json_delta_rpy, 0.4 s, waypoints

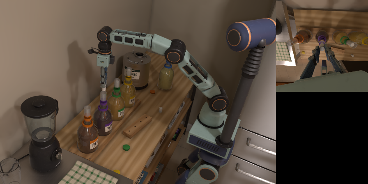R 605 208 368, -1 1 -100, 34 -94 -1, 21. Base. Camera -106 1317 1219, 34 -75 -56, -88 -47 9

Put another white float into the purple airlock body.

{"arm": {"position": {"x": 0.0, "y": 0.0, "z": -38.0}, "rotation": {"roll": 0.0, "pitch": -0.1, "yaw": 0.0}, "grip": 0.13}, "base": {"forward": 0.7, "left": -0.7, "turn_left": 0.0}}
